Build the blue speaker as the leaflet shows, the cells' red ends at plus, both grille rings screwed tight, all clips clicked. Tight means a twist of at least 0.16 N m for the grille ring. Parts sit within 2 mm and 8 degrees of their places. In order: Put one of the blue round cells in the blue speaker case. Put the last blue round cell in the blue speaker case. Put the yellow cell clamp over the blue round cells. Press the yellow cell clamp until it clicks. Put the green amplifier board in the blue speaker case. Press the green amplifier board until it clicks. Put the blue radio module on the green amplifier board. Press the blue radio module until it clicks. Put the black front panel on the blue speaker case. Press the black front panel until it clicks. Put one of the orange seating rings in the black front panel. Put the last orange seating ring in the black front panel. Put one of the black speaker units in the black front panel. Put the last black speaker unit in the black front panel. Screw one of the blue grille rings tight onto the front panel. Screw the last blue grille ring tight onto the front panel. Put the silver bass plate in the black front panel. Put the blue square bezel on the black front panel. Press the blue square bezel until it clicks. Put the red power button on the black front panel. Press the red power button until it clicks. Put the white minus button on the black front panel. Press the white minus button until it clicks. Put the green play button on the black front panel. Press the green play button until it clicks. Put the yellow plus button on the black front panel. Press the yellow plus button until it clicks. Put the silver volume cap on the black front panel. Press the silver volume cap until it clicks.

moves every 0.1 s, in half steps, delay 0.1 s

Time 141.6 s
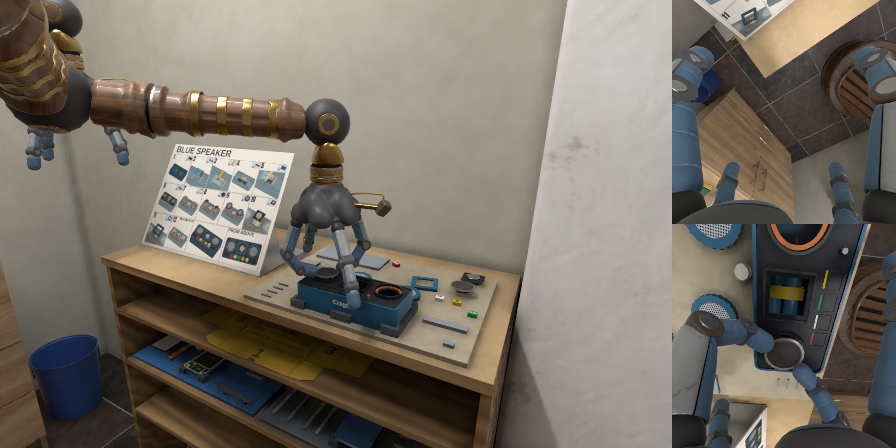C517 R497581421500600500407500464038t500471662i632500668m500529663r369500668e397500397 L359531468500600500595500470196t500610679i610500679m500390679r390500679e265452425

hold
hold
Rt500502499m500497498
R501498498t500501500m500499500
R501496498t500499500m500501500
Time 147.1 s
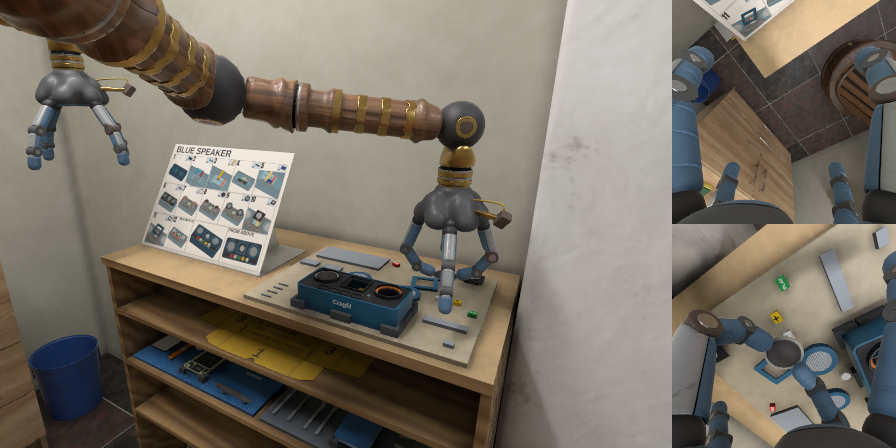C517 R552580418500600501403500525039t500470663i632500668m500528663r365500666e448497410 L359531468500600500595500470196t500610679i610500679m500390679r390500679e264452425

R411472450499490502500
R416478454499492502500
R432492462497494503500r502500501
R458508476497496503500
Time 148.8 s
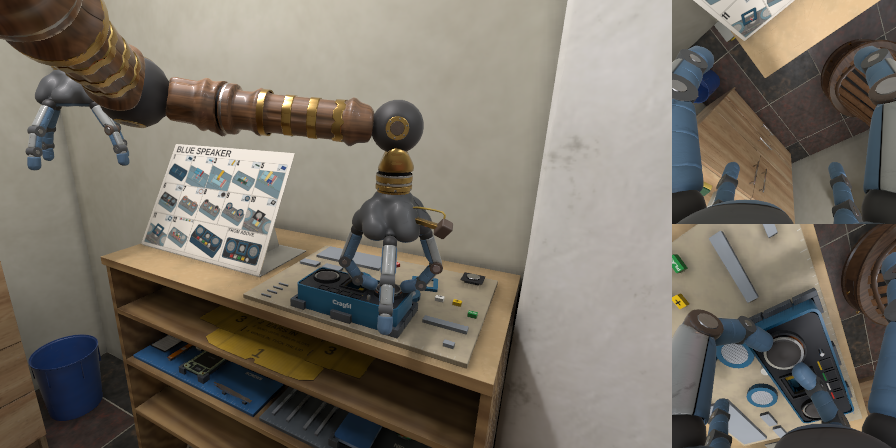C517 R525581405500600500401500516039t500470663i631500668m500528663r369500668e422498407 L359531468500600500595500470196t500610679i610500679m500390679r390500679e264452425

Rt500501499m500497498
R503498497t500501500m500499500
R503496497t500499500m500501500
R501494498t500498500m500502500
R500494497t500497500m500503500e498506499
R500496497m500503500
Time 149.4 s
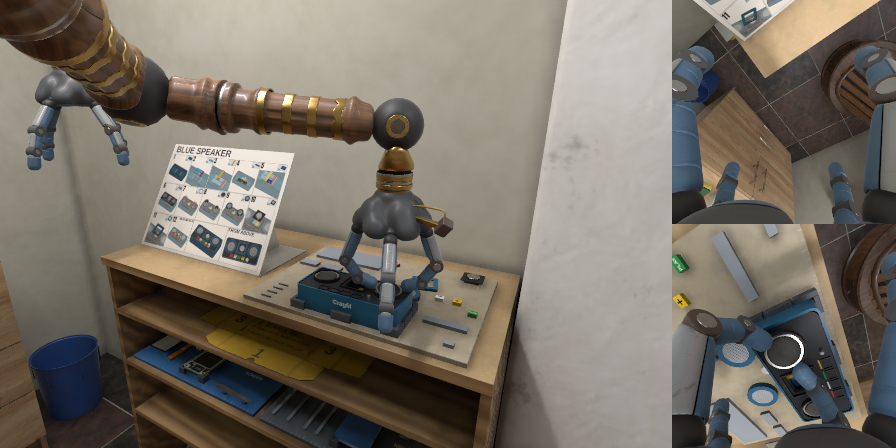C517 R525580405500600500401500516042t500468663i631500668m500530663r369500668e422498407 L359531468500600500595500470196t500610679i610500679m500390679r390500679e264452425

Rt500499500i507500495m500503500r493500495
R501498498i510500494r489500492
Ri511500492r489500492
Ri507500494r492500494
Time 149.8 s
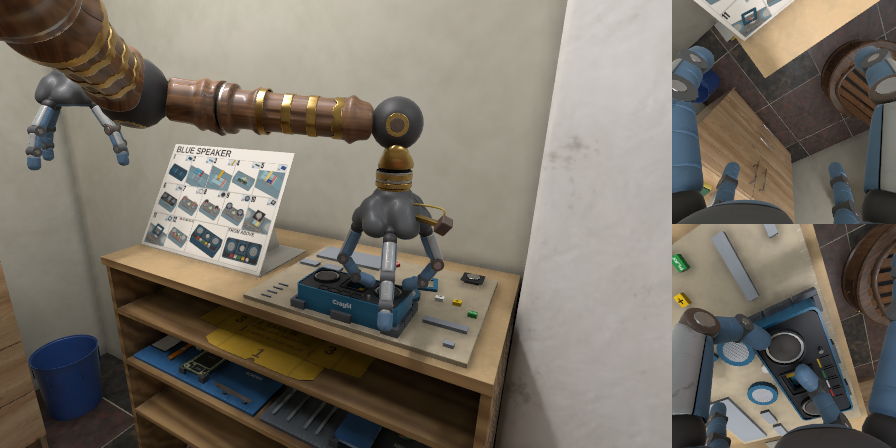C517 R525580405500600500401500516046t500467663i642500661m500532663r359500662e422498407 L359531468500600500595500470196t500610679i610500679m500390679r390500679e264452425

R501498498500498500500t500498502i503500497m500504503r495500496
R500486500500490500500t500495507m500506507
R498476506500480500500i505500496
R495480519500462500500t500497504i505500496
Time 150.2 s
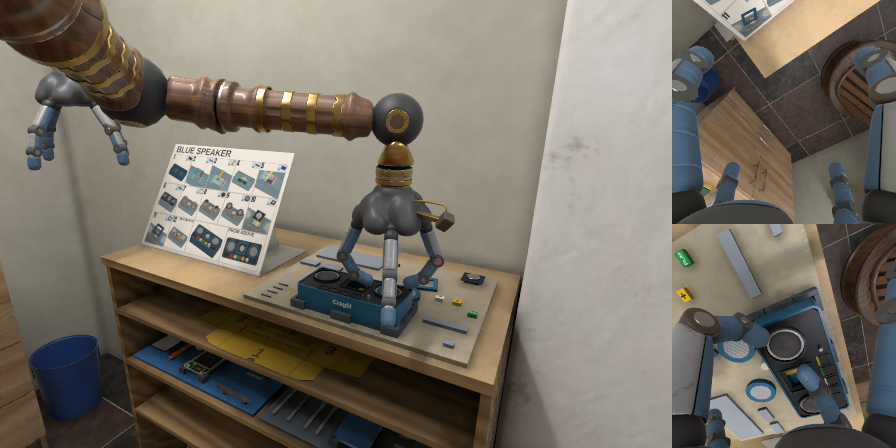C517 R525577406500600500400500508056t500462669i641500662m500538669r355500658e421497407 L359531468500600500595500470196t500610679i610500679m500390679r390500679e264452425

R493490531500442500500t500498502i505500496
R490498534500432500500t500499500
R488500537500428500500
R488502537500428500500i502500498e489528488
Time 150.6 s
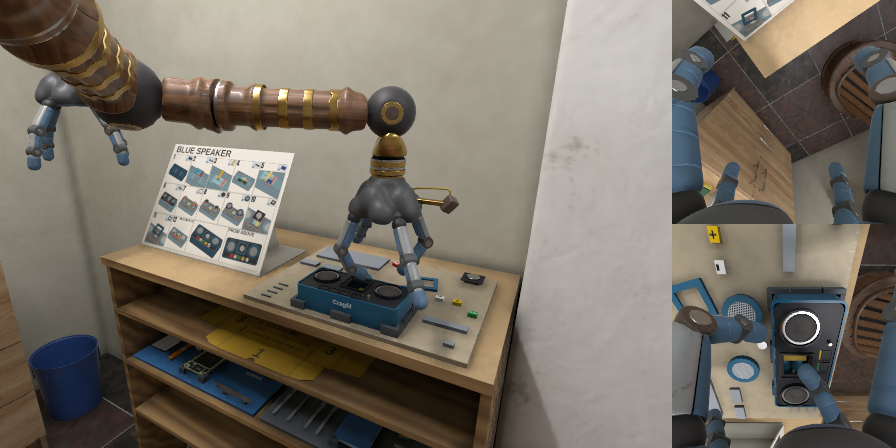C517 R522576414500600500409500459058t500461670i644500659m500539670r354500658e419500406 L359531468500600500595500470196t500610679i610500679m500390679r390500679e264452425

R486504535501428498500
R486506535503428500500
R485506537502428501500
R487506538500428500500
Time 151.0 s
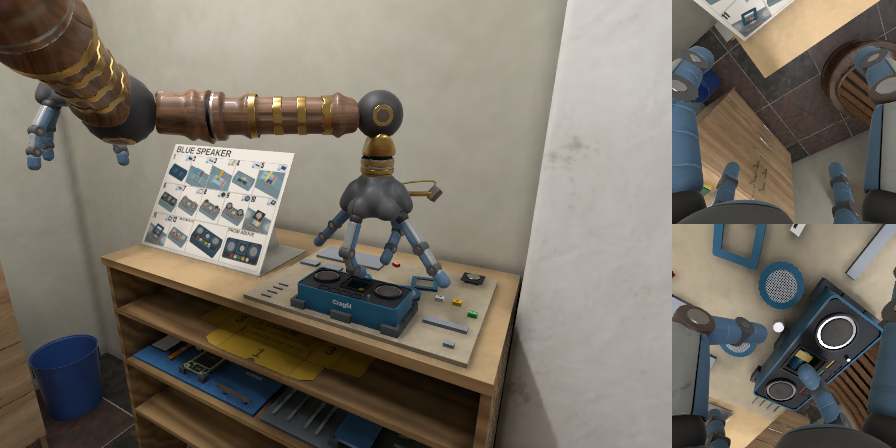C517 R519577423500600500445500416058t500461670i644500659m500539670r354500658e417506403 L359531468500600500595500470196t500610679i610500679m500390679r390500679e265452425

R487506538500428500500
R485506540502428501500
R487508541503428500500e502526491
R488512539503430500500e506530489
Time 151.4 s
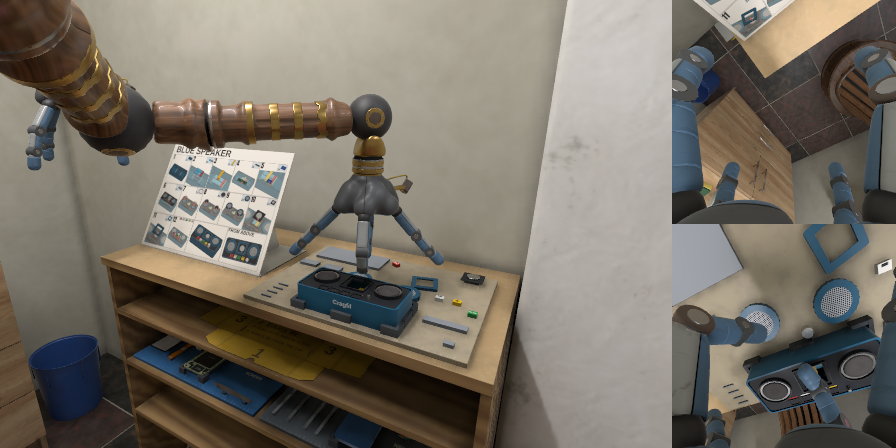C517 R515579433500600500499500400058t500461670i644500659m500539670r354500658e416511401 L359531468500600500595500470196t500610679i610500679m500390679r390500679e265452425

R491516536502438501500
R494528526500456500500
R499534514501476498500
R499522504503490500500
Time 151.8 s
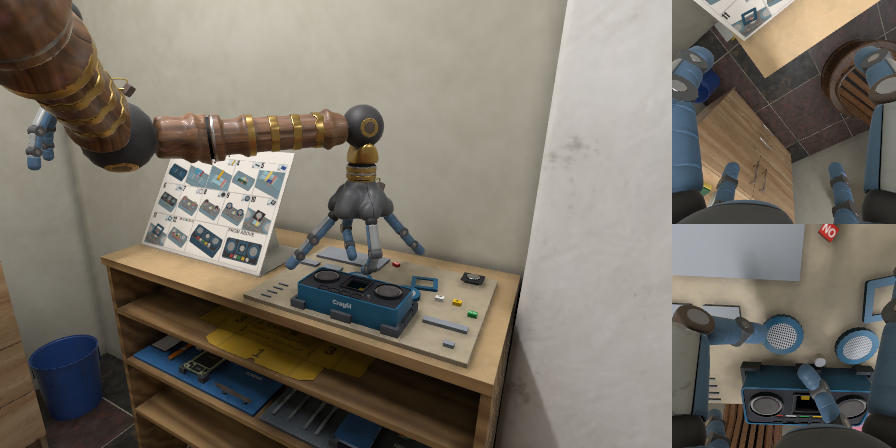C517 R514585439500600499535499406058t500461670i644500659m500539670r354500658e418516399 L359531468500600500595500470196t500610679i610500679m500390679r390500679e265452425

hold
hold
hold
R501514498
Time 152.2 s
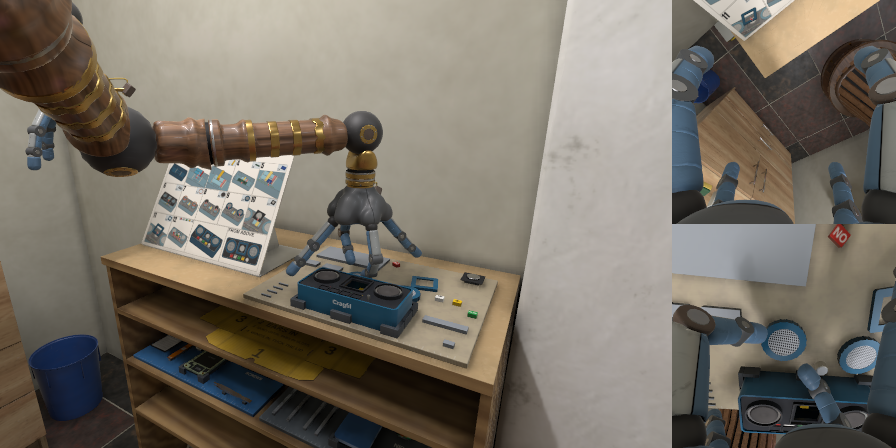C517 R514586439500600500536500407058t500461670i644500659m500539670r354500658e417516399 L359531468500600500595500470196t500610679i610500679m500390679r390500679e264452425

R501528498
R503528497
R501518496
R501508496
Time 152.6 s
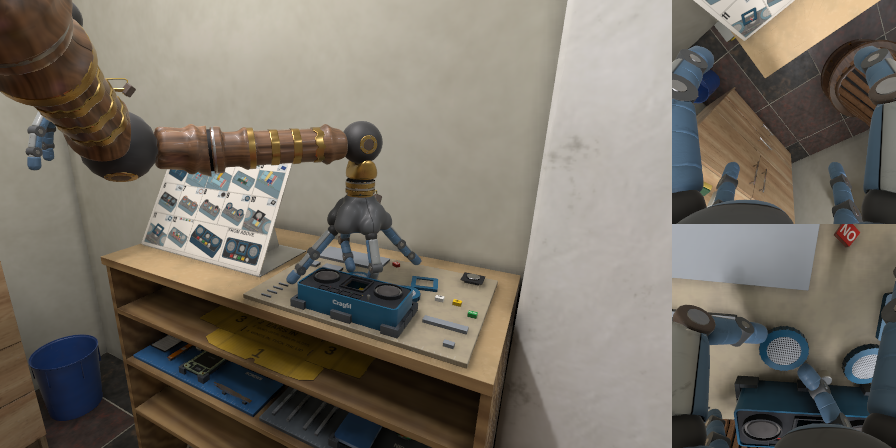C517 R514591440500600500535500407058t500461670i644500659m500539670r354500658e418518398 L359531468500600500595500470196t500610679i610500679m500390679r390500679e265452425

hold
hold
Rt500502498i502500498m500497496
R501500498t500505493m500495493
Rt500505494m500498497
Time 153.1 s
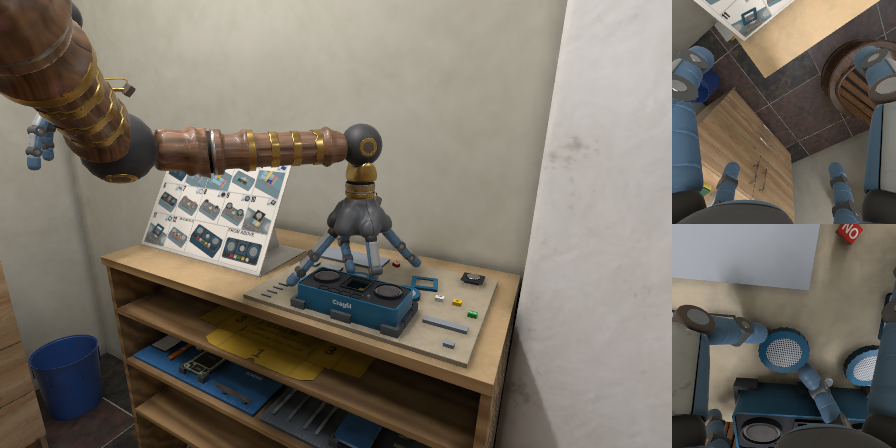C517 R514592440500600500536500407056t500462669i644500659m500537668r354500658e418519398 L359531468500600500595500470196t500610679i610500679m500390679r390500679e265452425

Rt500504500i501500499m500496501r501500500
Rt500505501i498500502m500491499r504500504
Rt500507500i494500505m500485495r508500506
R500496497t500508497i491500507r508500506
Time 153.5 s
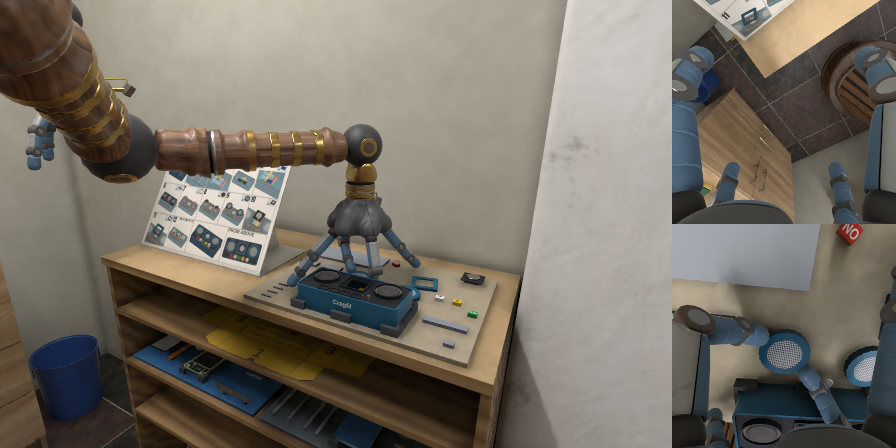C517 R514592440500600500535500407054t500464668i643500661m500538668r356500659e418519398 L359531468500600500595500470196t500610679i610500679m500390679r390500679e265452425

R500486497t500509494i491500507m500486492r508500506
R500472497500498500500t500508494i494500504m500490494r508500506
R496450492499492502500t500504497i499500501m500495497r508500505
R489434485499482502500t500505497i501500499m499494497r508500505
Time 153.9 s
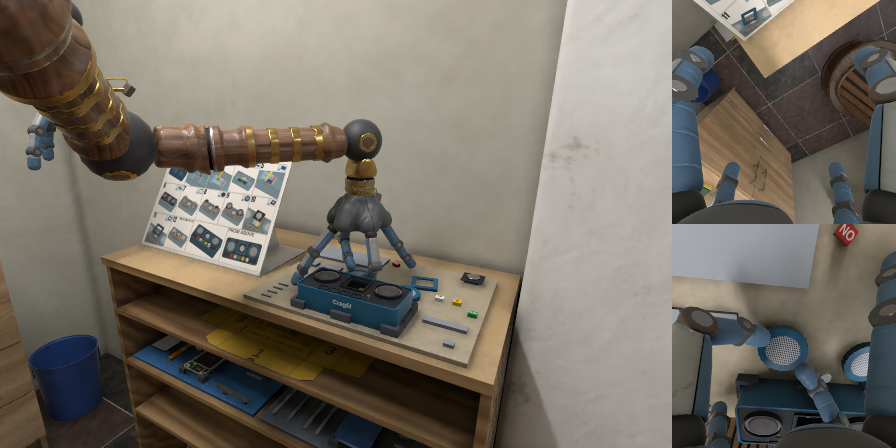C517 R513587439500600500537500407048t500465667i631500670m500533666r367500668e417516399 L359531468500600500595500470196t500610679i610500679m500390679r390500679e265452425

R476442475500462500500t500506497i499500500m499493496r508500505
R467460465500444500500t500507495m499491495r508500504
R463478459500436500500t500508495i495500503m500490494r508500504e463510482
R460490457500432500500i493500504r507500503e456502482
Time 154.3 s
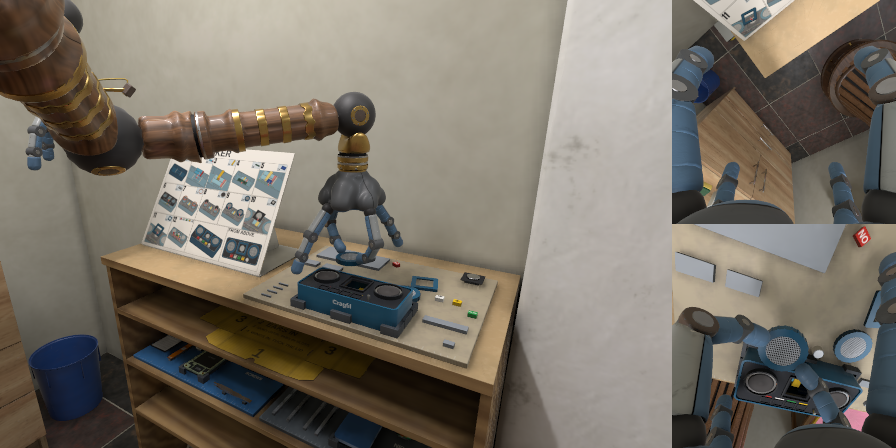C517 R507576434500600501565500424049t500465667i630500670m500534666r377500673e409516396 L359531468500600500595500470196t500610679i610500679m500390679r390500679e264452425

R461498450497434500500t500508495i492500505r505500502e461516475
R465502445497440500500
R473506454499456502500i495500502r502500501
R484506469499474502500
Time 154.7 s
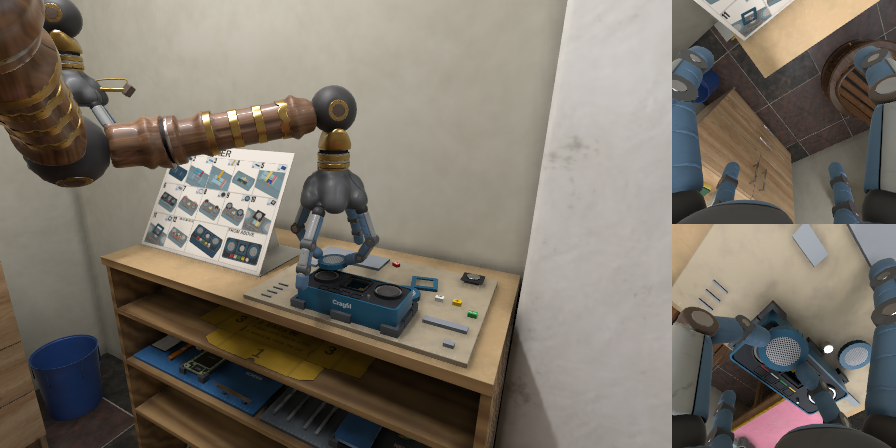C517 R499576423501600501593500463049t500465666i622500675m501534666r383500676e401522389 L359531468500600500595500470196t500610679i610500679m500390679r390500679e265452425

R496506483499488502500
Ri496500501m499489494r501500501
hold
hold
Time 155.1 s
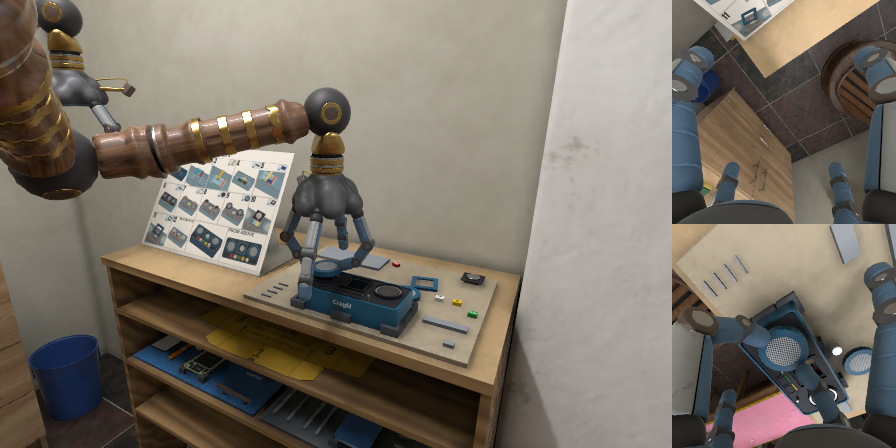C517 R497577421500600501596500471049t500465666i617500676m500534666r384500677e400523388 L359531468500600500595500470196t500610679i610500679m500390679r390500679e265452425

R501506496
R501514496500504500500
R501512496500522500500
R503504497500544500500
